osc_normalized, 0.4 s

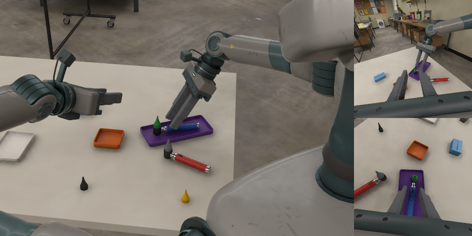R 824 -194 846, 13 49 -86, 97 -23 2, 38. L 723 28 1035, 50 -75 -43, -82 -57 3, 33. Camera -202 350 1599, 74 -40 -54, -46 -89 2

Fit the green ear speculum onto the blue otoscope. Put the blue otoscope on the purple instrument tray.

[-0.024, -0.073, 0.315, 0.000, 0.000, 0.000, 0.41, 0.000, 0.000, 0.000, 0.000, 0.000, 0.000, 0.48]
